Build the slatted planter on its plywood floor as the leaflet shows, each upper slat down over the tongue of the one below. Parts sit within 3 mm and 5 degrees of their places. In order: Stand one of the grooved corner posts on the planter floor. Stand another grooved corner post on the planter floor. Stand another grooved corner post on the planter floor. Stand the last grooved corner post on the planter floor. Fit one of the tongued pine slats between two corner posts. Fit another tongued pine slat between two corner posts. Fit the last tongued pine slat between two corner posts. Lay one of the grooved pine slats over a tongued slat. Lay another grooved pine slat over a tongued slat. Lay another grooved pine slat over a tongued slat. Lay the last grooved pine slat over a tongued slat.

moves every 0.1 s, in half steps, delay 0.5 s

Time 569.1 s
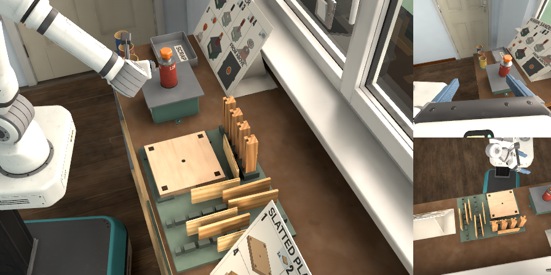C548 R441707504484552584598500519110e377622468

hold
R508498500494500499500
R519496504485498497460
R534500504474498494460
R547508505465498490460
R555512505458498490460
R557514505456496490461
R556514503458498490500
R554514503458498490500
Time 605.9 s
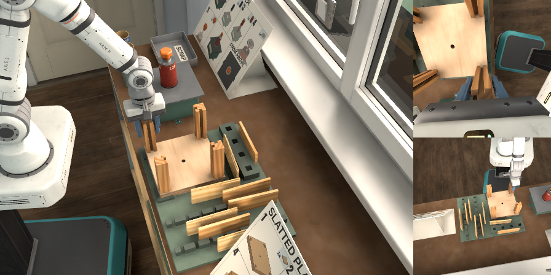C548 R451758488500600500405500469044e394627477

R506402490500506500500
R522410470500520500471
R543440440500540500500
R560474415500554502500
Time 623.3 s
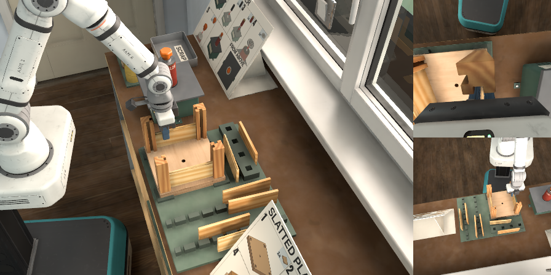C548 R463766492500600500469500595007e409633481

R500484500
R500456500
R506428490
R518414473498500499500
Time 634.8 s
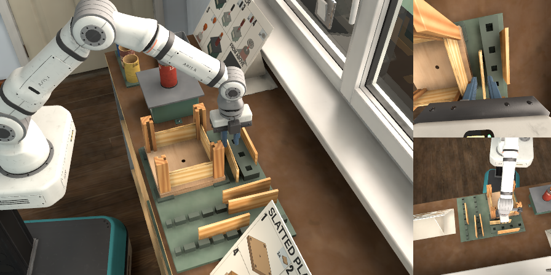C548 R512760478500600500597500523024e434652475

R500530500
R500518500
hold
hold
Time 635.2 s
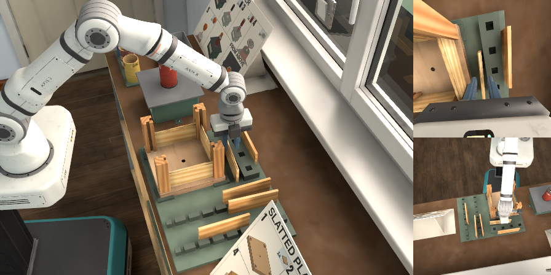C548 R512766478500600500597500524024e436654475

R500498500500500500476
hold
hold
hold
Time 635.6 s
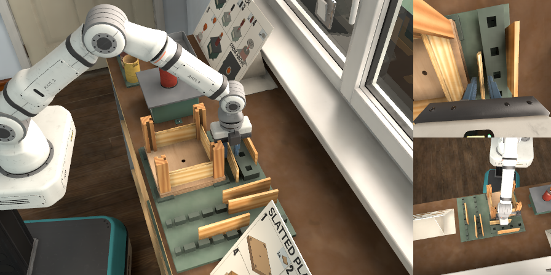C548 R512772478500600500597500524024e439657475

hold
hold
R498494500
R498474500
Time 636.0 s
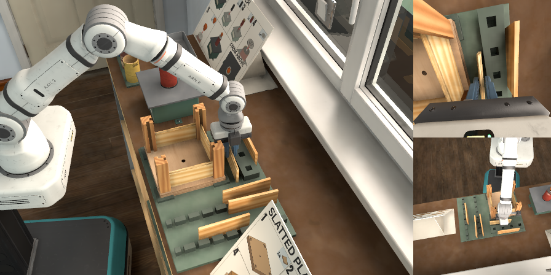C548 R512772478500600500597500524010e439657475

R500448500
R500424500
R500410500
R500400500
R500396500
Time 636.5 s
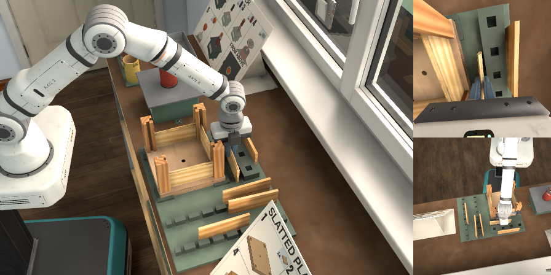C548 R512772478500600500597500524007e438657475

R491396498
R481398496
R459408493
R440422492500498500500
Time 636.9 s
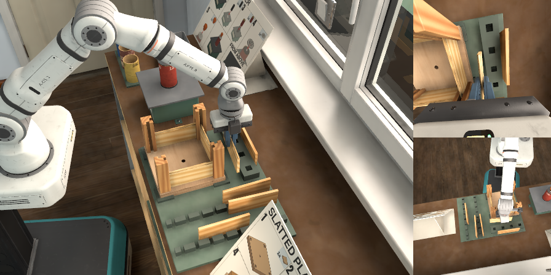C548 R512758478500600500597500524007e433651475

R417450489500496500500
R403474489
R396490486500496502500
R396496486500496502500
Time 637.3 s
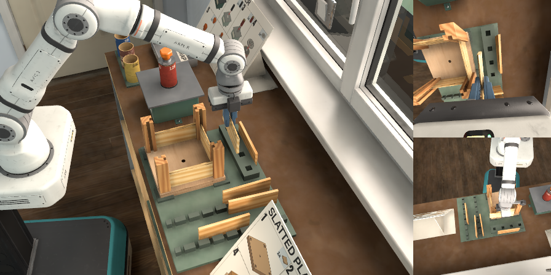C548 R510736478500600500597500524007e424643474

R395500484500496502500
R396504486500496500500
R398506486500496500500
R405510488499496502500
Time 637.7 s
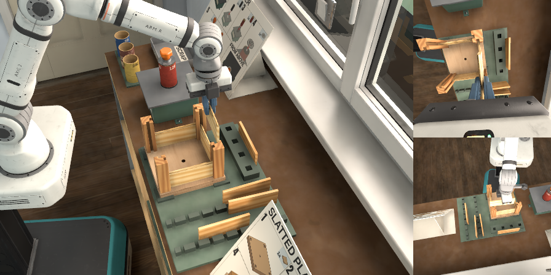C548 R494725476501600500597499526007e408632473

R428518491
R457522494
R481520498
R494512499
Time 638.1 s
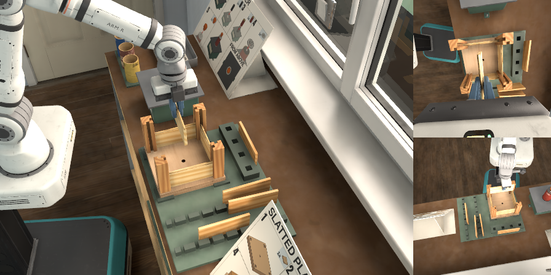C548 R472725473501600500596499529007e389625471

R500508500
hold
R500504500
R500504500
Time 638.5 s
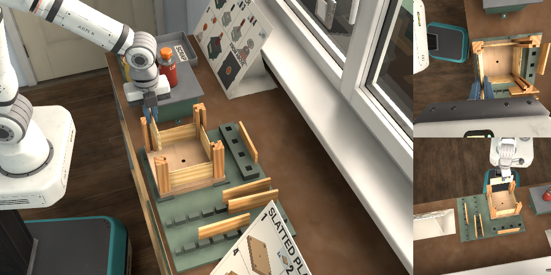C548 R457728471500600500595500531007e377622471

hold
hold
hold
R500508500
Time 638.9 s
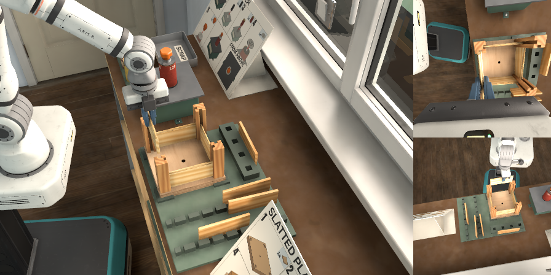C548 R456730471500600500595500531007e378622471

R500516500500498500500
R500518500
R500516500
R500516500
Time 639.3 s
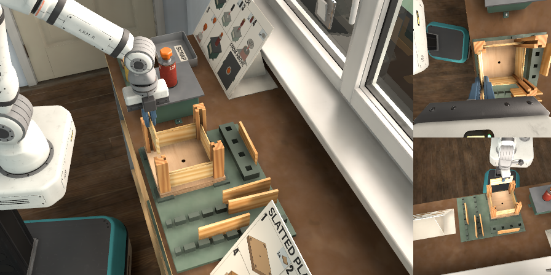C548 R456731471500600500595500531007e378622471

R500514500
R500508500
hold
hold
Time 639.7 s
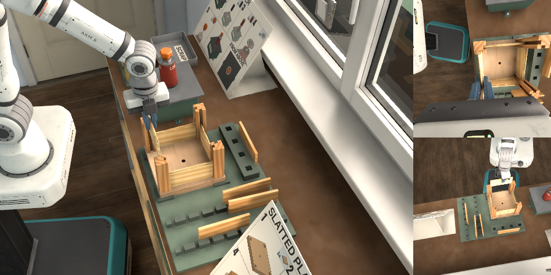C548 R456734471500600500595500531007e380623471

R500526500
R500552500
R500568500
R500570500
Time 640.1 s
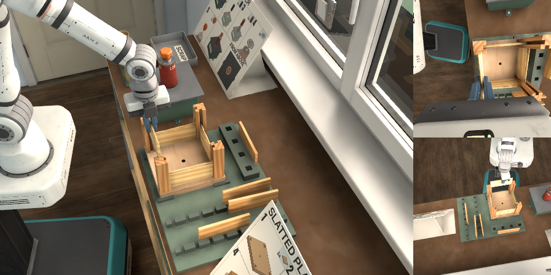C548 R456736471500600500595500531007e382623471

R498572500
R500572500
R500564500
R500554500
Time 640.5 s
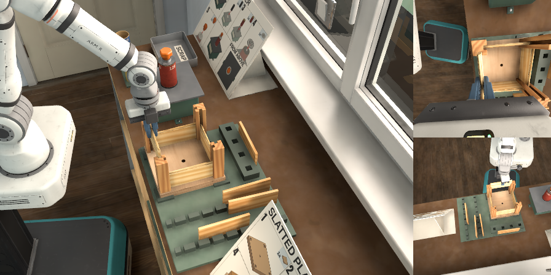C548 R457744471500600500595500531007e385624471

R498542500
R498530500
R498516500
hold
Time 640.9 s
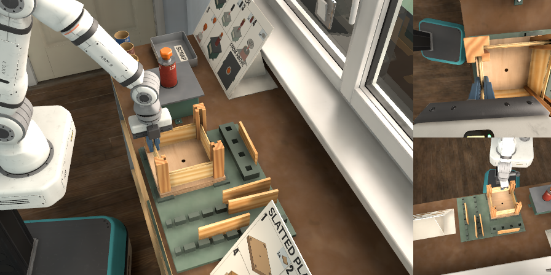C548 R456759471499600500595501531007e397627471

R500506500500500500500
hold
R500506500500500500517
hold
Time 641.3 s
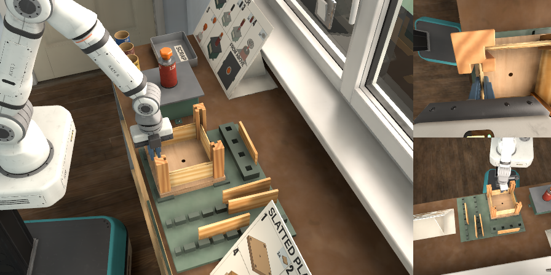C548 R456766471500600500595500531007e405631471

hold
hold
hold
hold
R500496500
